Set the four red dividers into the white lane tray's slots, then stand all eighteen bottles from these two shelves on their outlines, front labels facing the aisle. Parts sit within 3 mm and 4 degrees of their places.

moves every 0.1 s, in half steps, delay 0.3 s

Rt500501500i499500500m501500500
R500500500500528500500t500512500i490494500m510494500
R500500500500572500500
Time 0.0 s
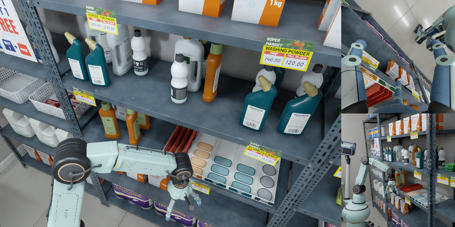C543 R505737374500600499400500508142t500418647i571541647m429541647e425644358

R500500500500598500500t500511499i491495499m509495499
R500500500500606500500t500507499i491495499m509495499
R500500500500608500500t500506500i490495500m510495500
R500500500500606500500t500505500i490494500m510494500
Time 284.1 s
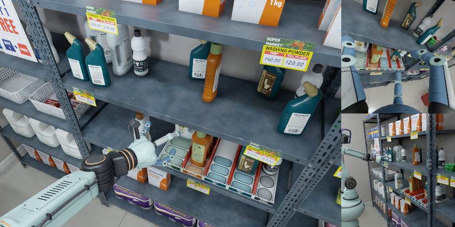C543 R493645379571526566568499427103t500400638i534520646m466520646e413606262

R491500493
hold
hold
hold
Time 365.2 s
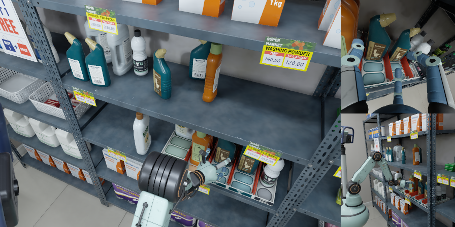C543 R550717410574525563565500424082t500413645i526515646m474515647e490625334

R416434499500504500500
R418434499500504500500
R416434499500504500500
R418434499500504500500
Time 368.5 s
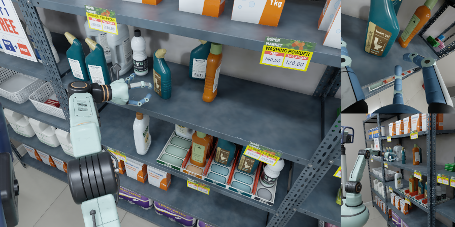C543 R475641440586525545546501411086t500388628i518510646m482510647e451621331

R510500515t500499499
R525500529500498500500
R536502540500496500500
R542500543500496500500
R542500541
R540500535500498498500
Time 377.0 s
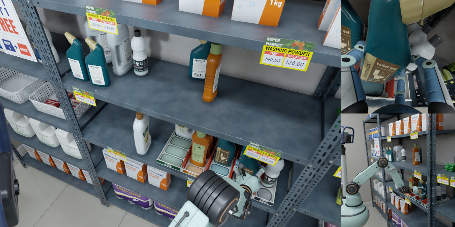C543 R589729408552526582585499447073t500422645i518520648m482522648e522639328

R498496500502498502500
hold
R498498498500500500500
hold
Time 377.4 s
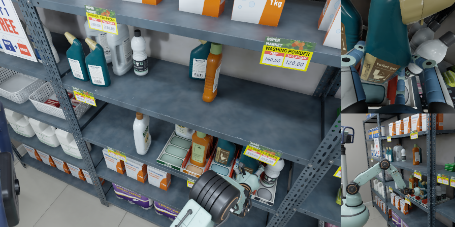C543 R590733412552526582585499447073t500422645i518520648m482522648e524644331

hold
R500496500
hold
hold
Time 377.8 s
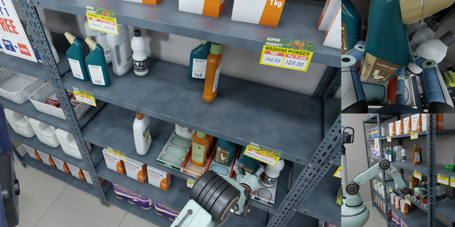C543 R590733412551526582585499447073t500422645i518520648m482522648e524644331

R504500504500498502500
R509504509500496502500
R507510507
R504512504502498500500
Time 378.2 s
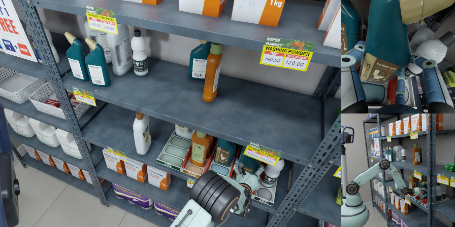C543 R590733412551526582585499447073t500422645i518520648m482522648e524644331

R500506504
hold
R500498500
R500498498
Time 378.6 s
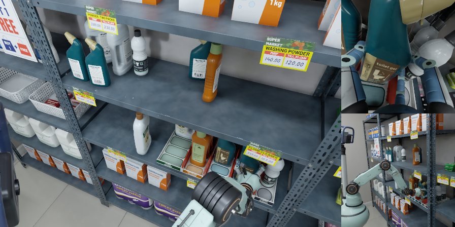C543 R592736414549526583586499449073t500422645i518520648m482522648e525646332

Rt500497501i503496499m497496499
Rt500492499i514507501m487507500
Rt500493499m487506500
Rt500491497i515508501m487508500
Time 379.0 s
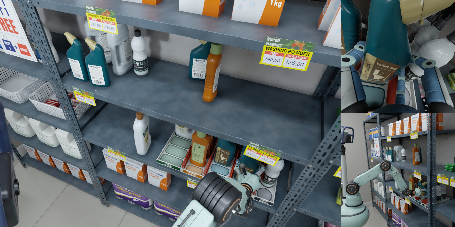C543 R592736414549526583586499449073t500422645i518520648m482522648e526647332

R500504500t500489494i513508499m490506499
Rt500488493i506504499m497502500
R500502500498500500500i504499499m498497500
Rt500498499i502495499m499494499
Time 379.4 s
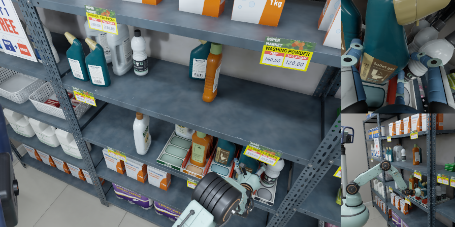C543 R592735414549525583586499449097t500411643i530526649m470527648e526647332

R500500500500500500500t500502502i503495499m498494499
Rt500504503m498496499
Ri502498499
Rt500503502m499499500
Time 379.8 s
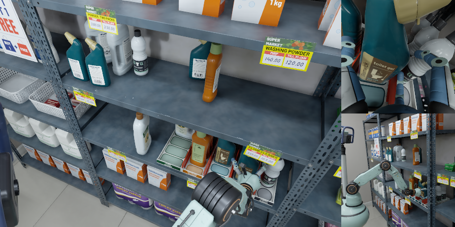C543 R592736414549526583586499449111t500400637i537527648m465526648e526647332

Rm499499500
R498500496
R494496481
R488492462
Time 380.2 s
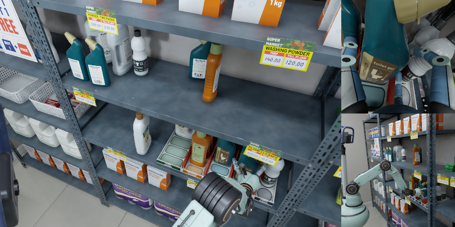C543 R592736414549526583586499449107t500404640i540524647m463522647e526647332

R478490447502502500500
R469488438502504498500
R461470437504512496500
R454446439504522496500
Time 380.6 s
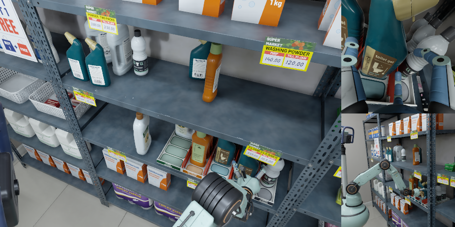C543 R590735408549526583586499449107t500405641i540524647m463522647e525645330

R454430443504530498500
R458422447504534498500
R459418451502536496500
R461418453502536496500
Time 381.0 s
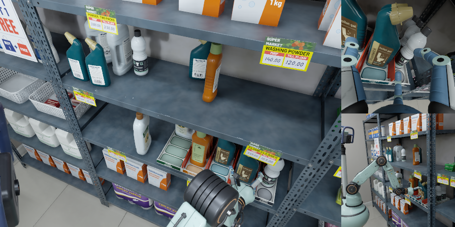C543 R581726395559522577579499439107t500405641i540524647m463522647e520635326

R461418453504536496500
R461416453504538496500
R461418453502536496500
R461418453502536496500
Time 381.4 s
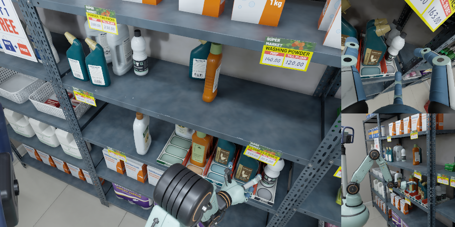C543 R573709383578519560561500421107t500405641i540524647m463522647e503619320

R461418451503536494500
R459420449503536494500
R458422447502534496500
R458426445502532496500
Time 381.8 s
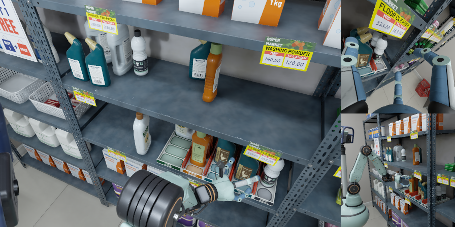C543 R564690372591515538538501408107t500405641i540524647m463522647e487609309

R458428441503530494500
R458430439503528494500
R459432437501528494500
R459432435501528494500
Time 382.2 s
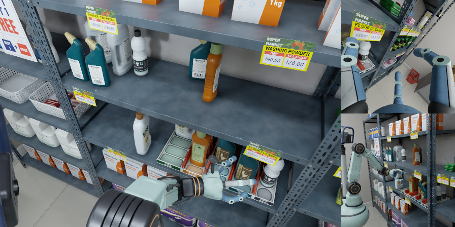C543 R555673359598511515515502401107t500405641i540524647m463522647e477603296

R459434435501526494500
R457434433501526492500
R457436435501528492500
R459436435501528494500
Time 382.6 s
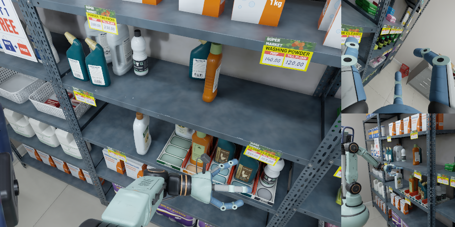C543 R546659344600507495495502400107t500405641i540524647m463522647e472600283

R459436437499526494500
R460442441498524496500
R469456456500518496500
R479468472500514498500
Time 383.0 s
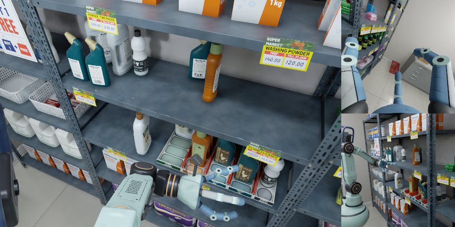C543 R537644329597502476476504403107t500405641i540524647m463522647e470600270

R489482487
hold
hold
R500500500
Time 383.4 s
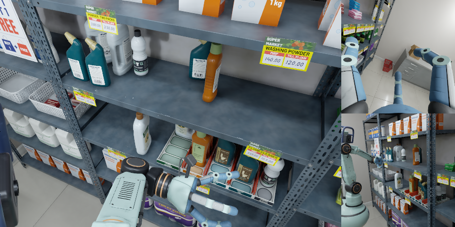C543 R531636320594501465465504406107t500405641i540524647m463522647e471601263

hold
B501502500
B502505500
B503509500
B505512500
B506515500
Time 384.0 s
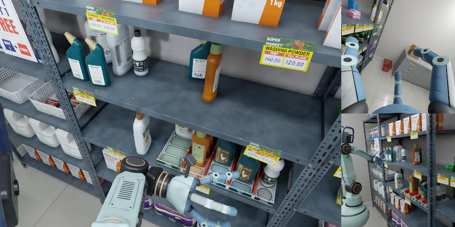C543 R531635319593500464464504407107t500405641i540524647m463522647e471601263

B507519500
B508522500
B509525500
B511527501
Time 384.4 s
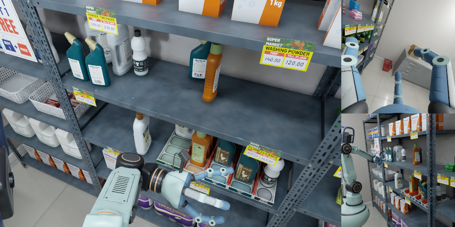C543 R527635323593500464464504407107t500405641i540524647m463522647e467601267

B512530501
B512532500
B512533500
B513535500
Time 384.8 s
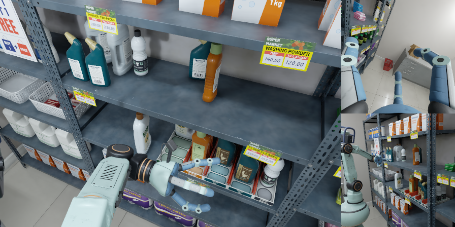C543 R520635330593500464464504407107t500405641i540524647m463522647e459601275

B514537500
B514537500
B515538501
B515538501
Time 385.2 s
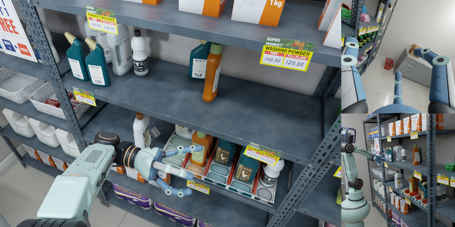C543 R507635342593500465465504407107t500405641i540524647m463522647e448601286

B514538500
B514538500
B514537500
B514536500
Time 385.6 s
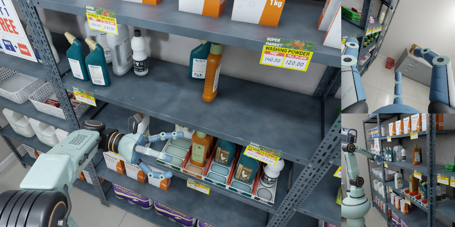C543 R494635356594500465465504407107t500405641i540524647m463522647e435601299

B513534500
B512533501
B511530501
B511528500
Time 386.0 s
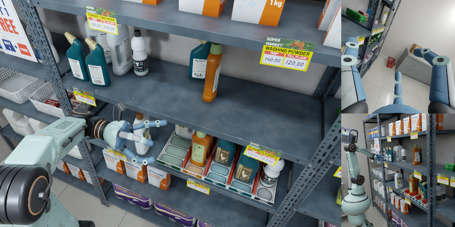C543 R482635368594500465465504407107t500405641i540524647m463522647e423601311

B510526500
B509524500
B508520500
B506517500
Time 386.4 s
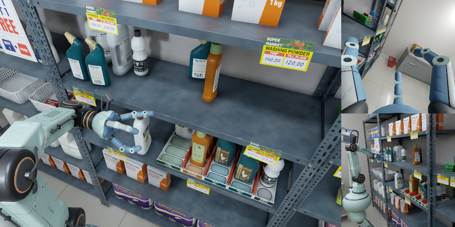C543 R471635378594500465465504406107t500405641i540524647m463522647e412601321

B505514500
B504510500
B503506500
hold
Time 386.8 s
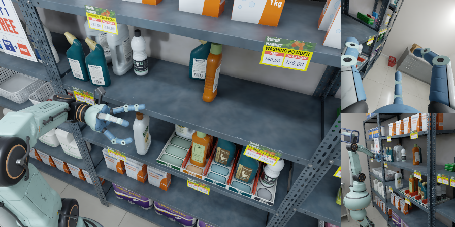C543 R464635385594500465465504406107t500405641i540524647m463522647e405601328

hold
hold
hold
hold
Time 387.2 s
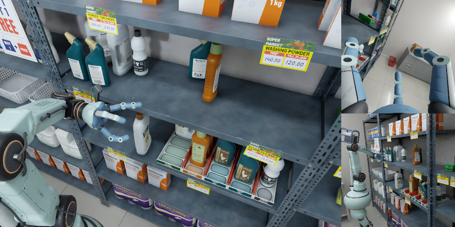C543 R462635388594500465465504406107t500405641i540524647m463522647e403601331

hold
hold
R516500518t500504502i513507501m489506501
R534500540t500522506i523513500m474515500
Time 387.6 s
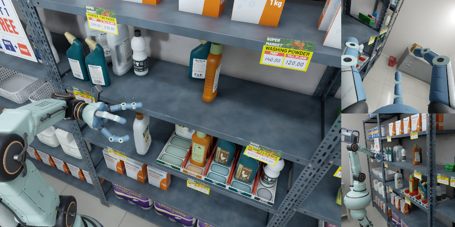C543 R462635388594500465465504406107t500405641i540524647m463522647e403601330

R552500562
R564500575
R569500582
R569500586
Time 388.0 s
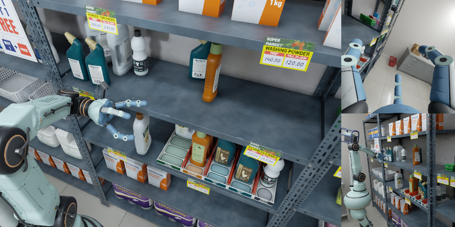C543 R467635393593500464464504407122t500418645i555532648m447531648e402600335

R569500586
R569500586500498498500
R569500586
R569500586
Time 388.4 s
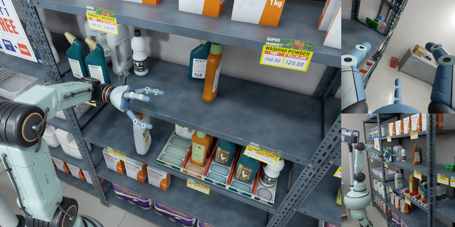C543 R482635411593500464464504407129t500427647i563536647m437536647e404601354

R571500588
R569498586
R567498582
R564500575
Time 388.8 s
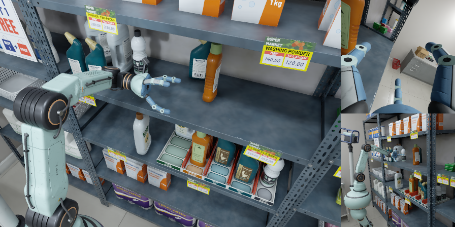C543 R498635430593500463463504407129t500427647i563536647m437536647e411606374

R550500560
R534500540
R518498520
hold
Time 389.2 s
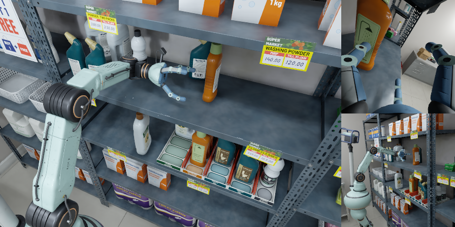C543 R513635447593500463463504407129t500427647i563536647m437536647e420616391

R500498500500500500500
hold
hold
hold
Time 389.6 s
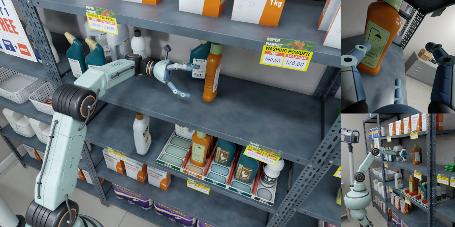C543 R516634451593499464464504407129t500427647i563536647m437536647e423620396

hold
R517500514
R535502530
R550504540
R556502536
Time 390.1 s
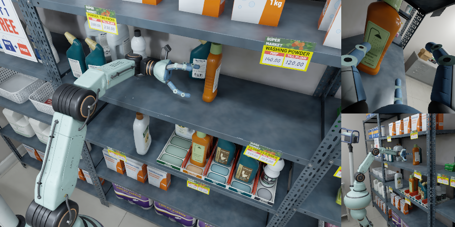C543 R516634451593500464464504407129t500427647i563536647m437536647e423620396

R558500518
R555498498498498498500
R546498487
R536500486
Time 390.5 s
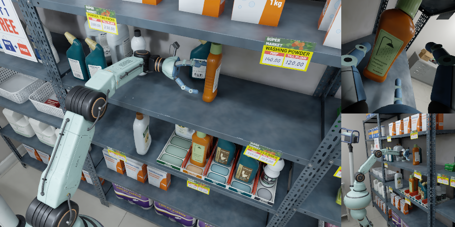C543 R526635458593500463463504407129t500427647i563536647m437536647e429629404

R521500492
R506500499
hold
hold
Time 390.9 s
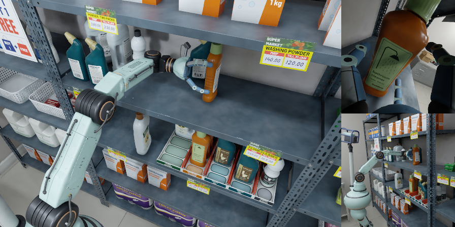C543 R536634456593499464464503407129t500427647i563536647m437536647e435632404

Rt500508500i492495500m507496500
Rt500517502i485491502m514492502
Rt500516502i485491502m514492502
Rt500514500i487492500m513493500
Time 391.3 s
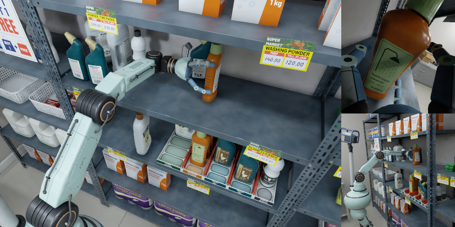C543 R537634456593499464464503407129t500427647i563536647m437536647e435632404

Rt500515500i489493499m509495499
Rt500516500i489492499m510493499
Rt500521499i488489498m511490498
Rt500525498i487486498m512487498
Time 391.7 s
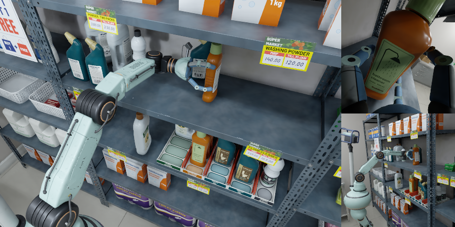C543 R537634456593499464464503407102t500439648i549530648m450530648e435632404

Rt500527497i487484498m512486498
Rt500530496i489484498m510486498
hold
hold
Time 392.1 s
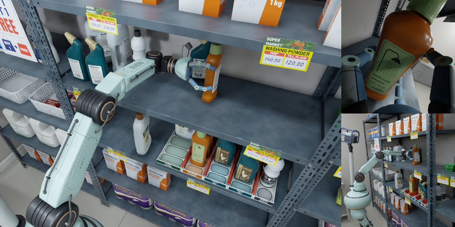C543 R537634456593499464464503407094t500442648i545529647m454529647e435632404

R500496500
R500492500
R500488500
R498480500
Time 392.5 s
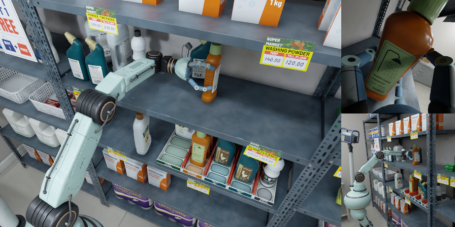C543 R537634456593499464464503407093t500444648i545529647m454530646e435632404

R496474500
R496470502498500498500
R498480502
R500494500
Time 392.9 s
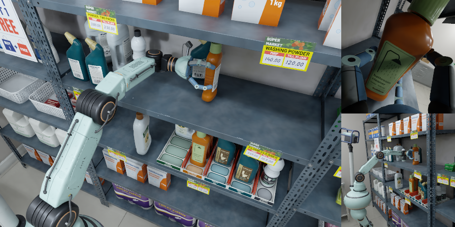C543 R537632456593499464464503407093t500444648i544530647m454530646e435632404

hold
hold
R503496490500492500500
R508496483500482500500
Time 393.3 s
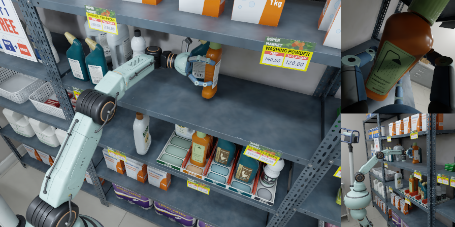C543 R537629457593498464464502407093t500444648i544530647m454530646e435633404

R511494471502474500500
R514496463502468500500
R514498461502466500500
R516498462500464500500
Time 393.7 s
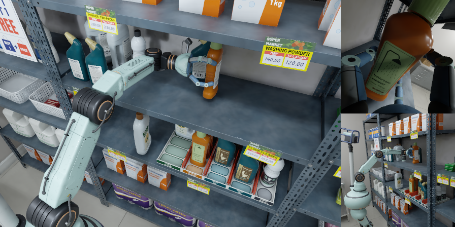C543 R538629455595497470470502405093t500444648i544530647m454530646e433627400

R516498462500462500500
R516496462500462500500
R518496462500464500500
R518496464502464500500
